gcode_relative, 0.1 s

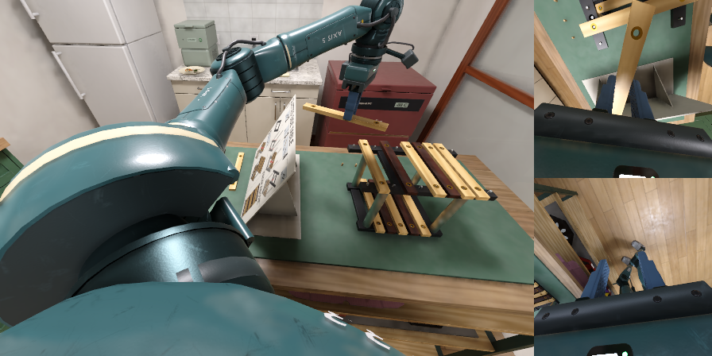R 388 -391 322, 0 1 -100, -73 -68 0, 46. L 535 387 321, 0 0 -100, -92 -40 0, 23. Base. Head 57 43. Camera 74 70 570, 40 62 -68, 84 -54 0

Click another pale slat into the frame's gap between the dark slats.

T2 G91 G1 X13.0 Y-20.6 Z-8.2 A-0.1 B-0.2 C-7.9 S0.0
